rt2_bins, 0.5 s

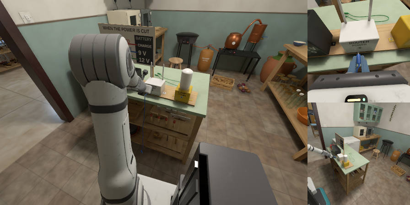R 158 -576 900, -10 -72 -69, -99 15 -1, 12. Base. Head -75 40. Camera -55 68 1369, 20 -74 -64, -97 -26 0

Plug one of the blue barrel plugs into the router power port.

0 122 111 117 128 128 128 255 128 128 128 128 128
